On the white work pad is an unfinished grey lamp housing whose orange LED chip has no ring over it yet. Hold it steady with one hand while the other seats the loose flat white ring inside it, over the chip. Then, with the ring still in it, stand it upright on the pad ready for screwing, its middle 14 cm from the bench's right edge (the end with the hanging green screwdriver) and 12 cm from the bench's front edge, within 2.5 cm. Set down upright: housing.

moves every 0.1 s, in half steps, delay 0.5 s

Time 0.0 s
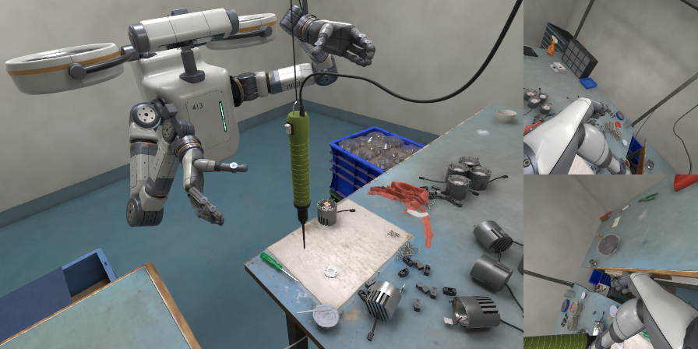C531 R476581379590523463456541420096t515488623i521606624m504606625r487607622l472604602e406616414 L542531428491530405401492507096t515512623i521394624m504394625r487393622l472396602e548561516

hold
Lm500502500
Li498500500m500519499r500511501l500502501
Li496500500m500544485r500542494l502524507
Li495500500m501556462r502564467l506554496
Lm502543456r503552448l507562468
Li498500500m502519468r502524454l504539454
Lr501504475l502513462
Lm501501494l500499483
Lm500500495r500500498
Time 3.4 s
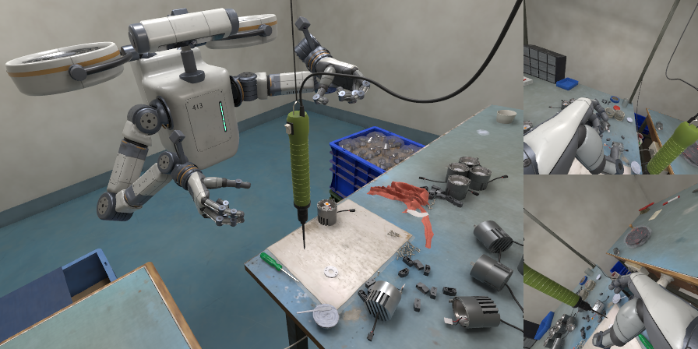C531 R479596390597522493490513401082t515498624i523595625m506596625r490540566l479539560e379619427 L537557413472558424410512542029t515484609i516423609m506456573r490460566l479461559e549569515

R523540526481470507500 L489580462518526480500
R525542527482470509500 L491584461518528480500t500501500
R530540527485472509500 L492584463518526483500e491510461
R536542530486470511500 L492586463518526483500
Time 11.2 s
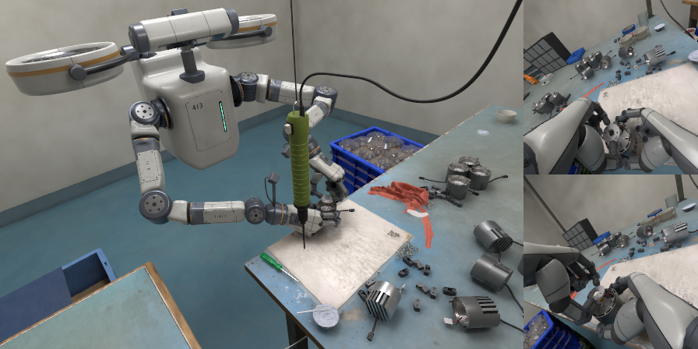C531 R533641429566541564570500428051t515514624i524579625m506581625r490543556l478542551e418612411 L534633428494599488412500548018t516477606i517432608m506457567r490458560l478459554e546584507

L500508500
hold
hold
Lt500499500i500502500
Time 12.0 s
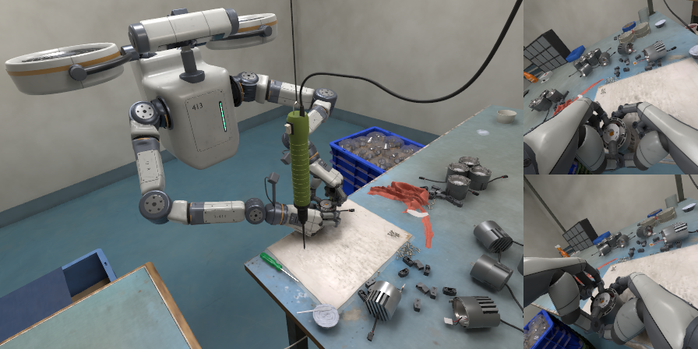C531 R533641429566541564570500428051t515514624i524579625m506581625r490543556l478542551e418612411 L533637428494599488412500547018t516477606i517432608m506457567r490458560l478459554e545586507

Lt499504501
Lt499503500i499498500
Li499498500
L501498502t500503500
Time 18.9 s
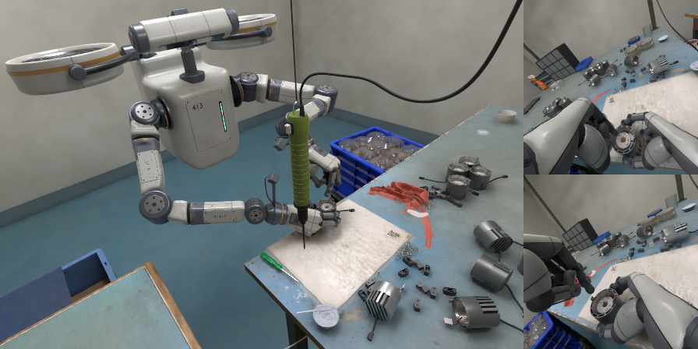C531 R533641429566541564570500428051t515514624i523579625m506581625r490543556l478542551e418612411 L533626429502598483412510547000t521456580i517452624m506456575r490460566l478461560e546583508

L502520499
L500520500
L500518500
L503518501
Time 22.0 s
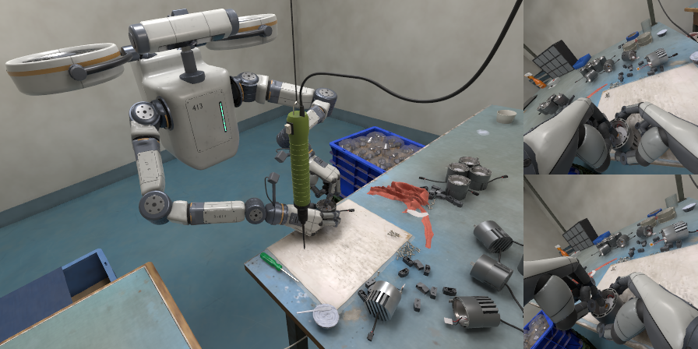C531 R533641429566541564570500428051t515514624i523579625m506581625r490543556l478542551e418612411 L533634429502598483412510547000t521456580i517453624m506456575r490460566l478461560e546586508

L500500500
hold
hold
L499512498
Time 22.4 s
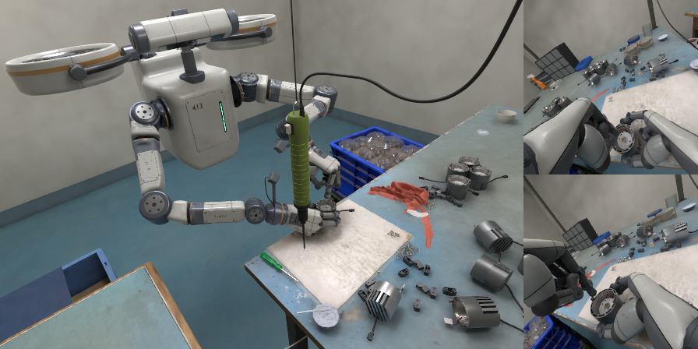C531 R533641429566541564570500428051t515514624i523579625m506581625r490543556l478542551e418612411 L533628429502598483412510547000t521456580i517452625m506456575r490460566l478461560e546583508

L498526497
L496532498e496506493
L496530498
L496526498
L497522499
L500516500
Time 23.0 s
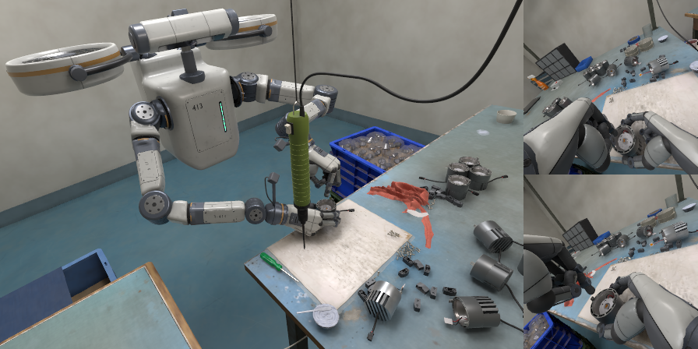C531 R533641429566541564570500428051t515514624i523579625m506581625r490543556l478542551e418612411 L533627429502598483412510547000t521456580i517452625m506456575r490460566l478461560e546583508

L500512500
L500510500
L500506500
hold
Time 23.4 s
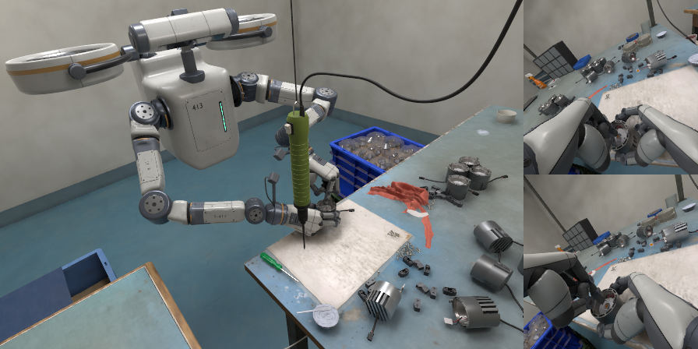C531 R533641429566541564570500428051t515514624i523579625m506580625r490543556l478542551e418612411 L532634429502598483412510547000t521456580i517452625m506456575r490460566l478461560e545585507

L503504501
L505504501
L505504501502500499500i499499500
hold
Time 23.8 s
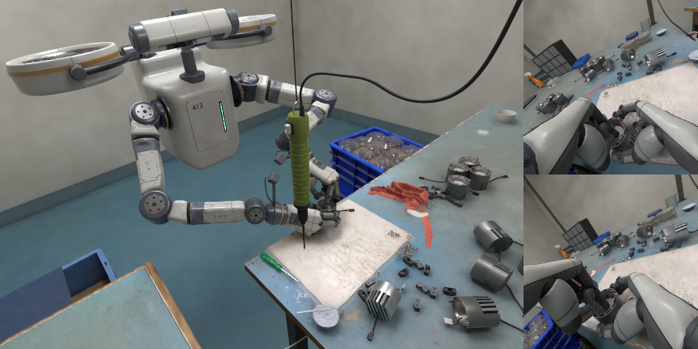C531 R533641429566541564570500428051t515514624i523579625m506580625r490543556l478542551e418612411 L532636428502598482412510546000t521456580i517452624m506456575r490460566l478461560e545587507

Li499498501
L501498502
L501494502
L503486501i499497501
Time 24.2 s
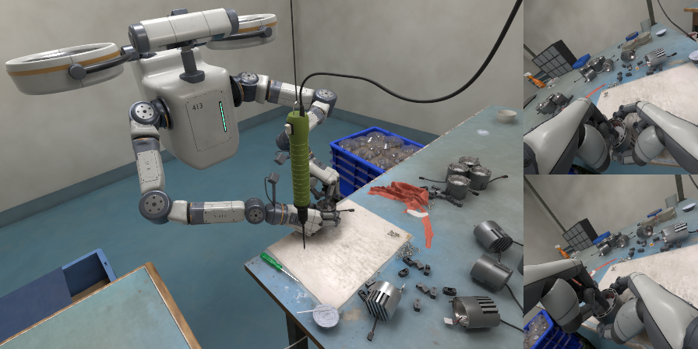C531 R533641429566541564570500428051t515514624i523579625m506581625r490543556l478542551e418612411 L533636428502598482412510547000t521456580i518454624m506456575r490460566l478461560e545587507

L500478500i500499500
L500470500i500501500
L500464500
L500468500
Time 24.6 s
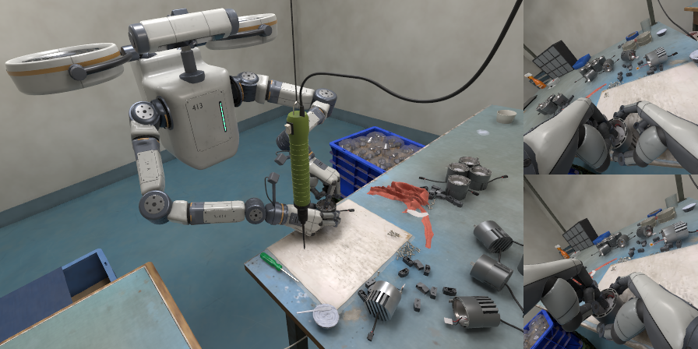C531 R533641429566541564570500428051t515514624i523579625m506580625r490543556l478542551e418612411 L533636429503598483412511547000t521456580i517453624m506456575r490460566l478461560e545587507

L500474500
L500486500
hold
L500500500
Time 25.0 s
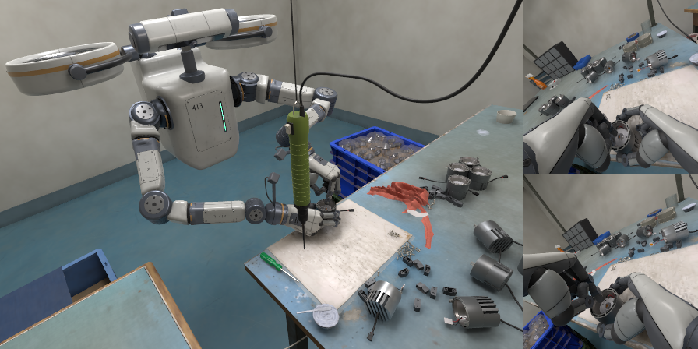C531 R533641429566541564570500428051t515514624i523579625m506580625r490543556l478542551e418612411 L533632429503598483412511547000t521456580i517451625m506456575r490460566l478461560e546585507

Ri500496500
hold
hold
L499512498
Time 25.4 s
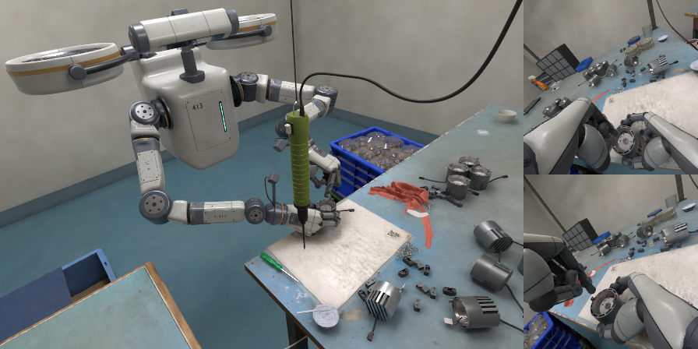C531 R533641429566541564570500428051t515514624i523579625m506580625r490543556l478542551e418612411 L533626429503598483412511547000t521456580i517452625m506456575r490460566l478461560e546583507

L496526498
L493532497
L496530498
L496526498e499504498
L496520498
L497516499
L500514500
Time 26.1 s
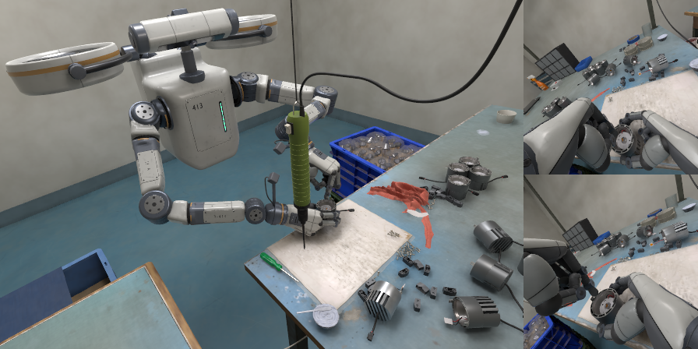C531 R533641429566541564570500428051t515514624i524579625m506580625r490543556l478542551e418612411 L533628429503599483412510547000t521456580i517452625m506456575r490460566l478461560e546584507

L500512500
L500508500
hold
L503502501
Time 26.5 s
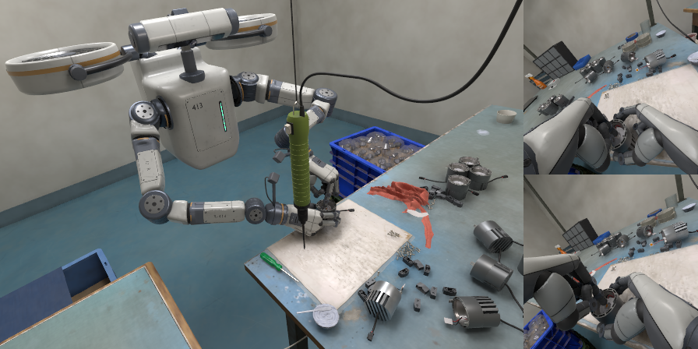C531 R533641429566541564570500428051t515514624i524579625m506580625r490543556l478542551e418612411 L532634428503598483412511547000t521456580i517452625m506456575r490460566l478461560e545586506

hold
L505500501
L507500503
L507500503
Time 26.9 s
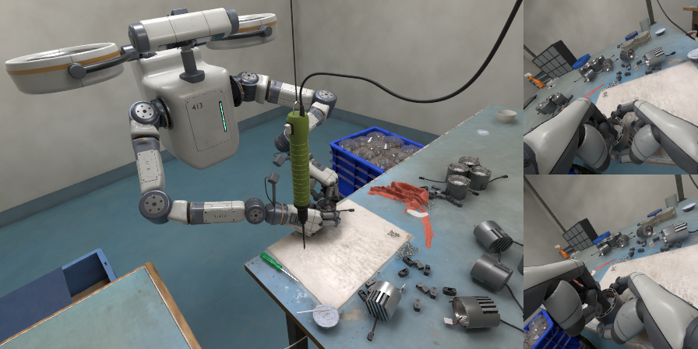C531 R533641429566541564570500428051t515514624i524579625m506581625r490543556l478542551e418612411 L532637428503598483412511547000t521456580i517452624m506456575r490460566l478461560e545587506

hold
hold
Li500499500
hold
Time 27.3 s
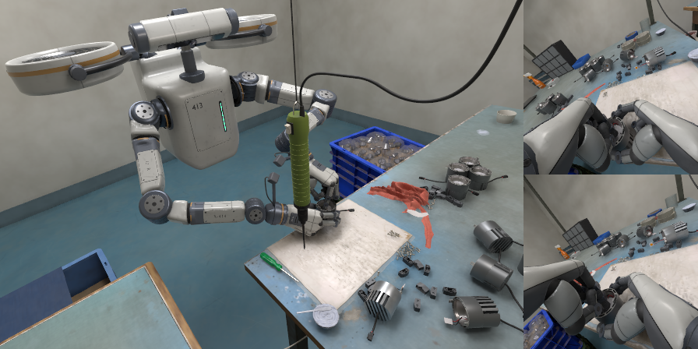C531 R533641429566541564570500428051t515514624i524579625m506581626r490543556l478542551e418612411 L532637428503598483412510547000t521456580i517453624m506456575r490460566l478461560e545587507

hold
hold
L503500501
hold
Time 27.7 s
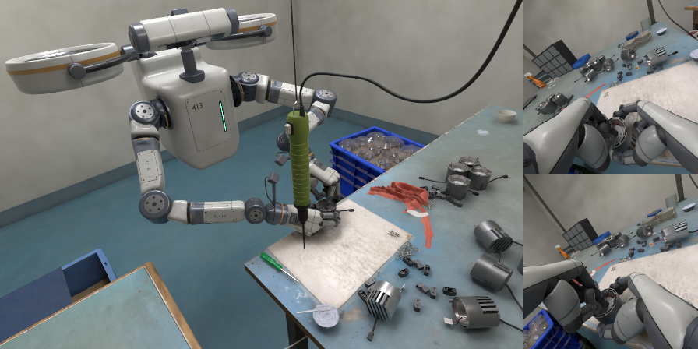C531 R533641429566541564570500428051t515514624i524579625m506581626r490543556l478542551e418612411 L533637429503598483412510547000t521456580i517453624m506456575r490460566l478461560e545587507

L500498500
L500496500
L500496500
L500494500i500502500
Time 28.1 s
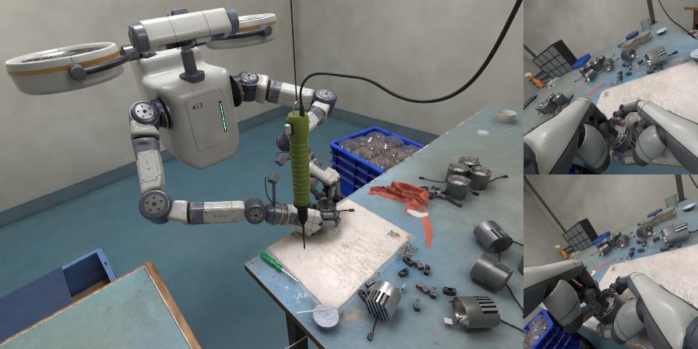C531 R533641429566541564570500428051t515514624i524579625m506581626r490543556l478542551e418612411 L533637429503598483412511547000t521456580i517453624m506456575r490460566l478461560e545587507

L500488500
L500476500i500501500
L499466498i500499500
L499460498
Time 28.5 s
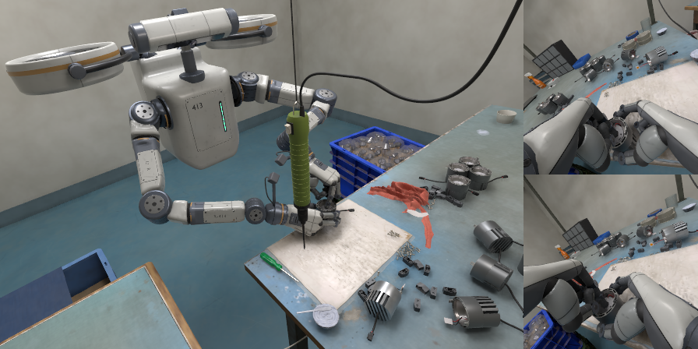C531 R533641429566541564570500428051t515514624i524579625m506581626r490543556l478542551e418612411 L533637429503599483412510547000t521456580i517453624m506456575r490460566l478461560e545587507

L500462500
L500476500
Li500498501
hold
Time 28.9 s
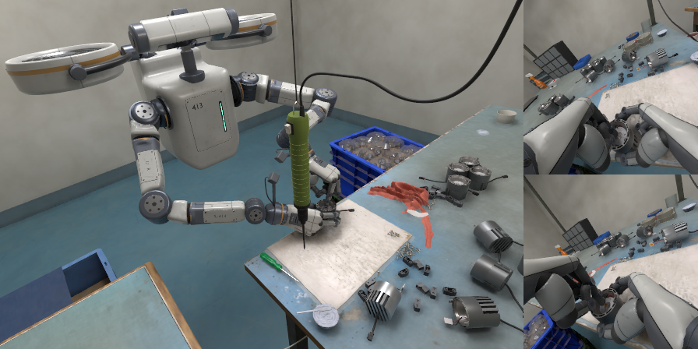C531 R533641429566541564570500428051t515514624i524579625m506581626r490543556l478542551e418612411 L533634429503598483412511547000t521456580i517454624m506456575r490460566l478461560e545586507

hold
hold
R499488498 L507486512
R498478497499504498500 L514470527
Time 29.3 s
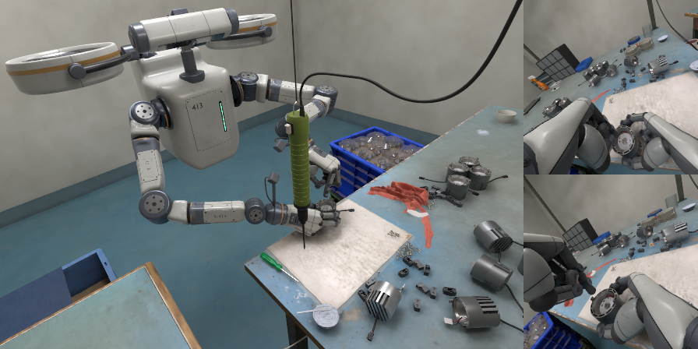C531 R533641429566541564570500428051t515514624i524579625m506581626r490543556l478542551e418612411 L533626429503598483412511547000t521456580i518455624m506456575r490460566l478461560e546583507

R497478490499510498500t501508499m500495499e486518511 L524460544
R491490485500518500500e482530525 L528456555e507466566
R488494477500524500500e478542541 L533456559e503464575
R486498473500528500500 L531462556e497470574
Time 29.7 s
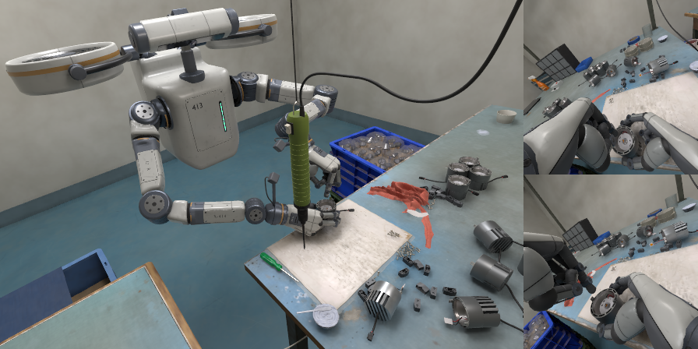C531 R533641429566541564570500428051t515514624i524579625m506581626r490543556l478542551e418612411 L533626428503598483412511547000t521456580i518453624m506456575r490460566l478461560e546583507

R484500470500530500500t502509499 L526472547
R484498470500532500500 L519480535
R484498470500532500500 L510490520
R487500470500530500500
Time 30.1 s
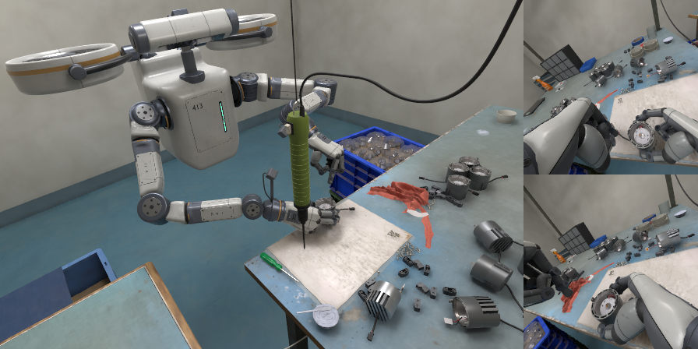C531 R532637426570541558564500423051t514514624i524579625m506581626r490543556l478542551e415615414 L538618437503598483412511547000t521456580i518453624m506456575r490460566l478461560e548578517

R486500469500530500500
R486500469500530500500
R485502467500530500500e510514545 L500500500
R487502466500530500500e509508532
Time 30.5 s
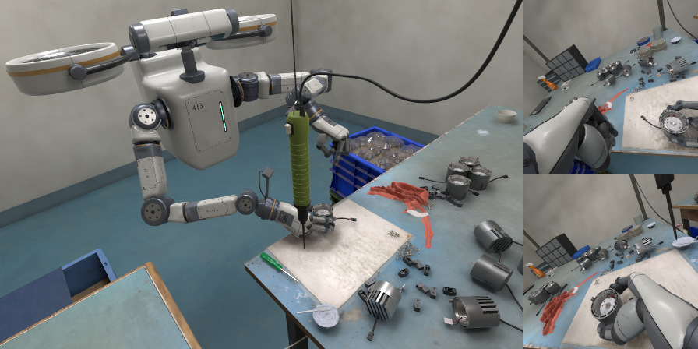C531 R530637419582541541545500411051t515514624i524579625m506581626r490543556l478542551e412625426 L544612447503598483412511547000t521456580i518453624m506456575r490460566l478461560e547573531

R487502466498528501500e509504518
R487502466498526501500e507502508 L500500500
R487502466500524500500t503509499e506500499
R489502469500520500500e506498494
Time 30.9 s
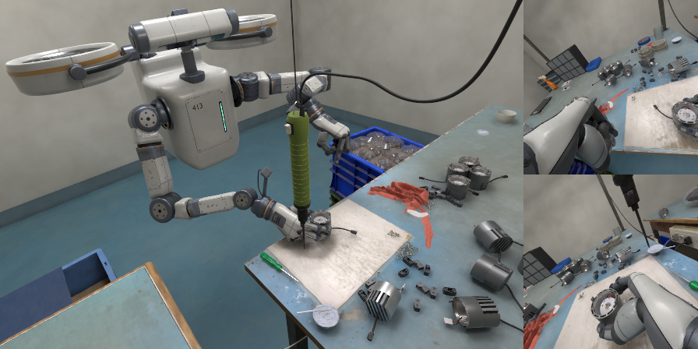C531 R527636411589541521523500403050t515514624i524579625m506581626r490543556l478542551e412631438 L544611448503598483412510547000t521456580i518453624m506456575r490460566l478461560e547572532

R490502471500520500500e506496490
R491502473500520500500e506494487
R490502476500516500500e507496489
R491500477500514500500t500508499e508496493
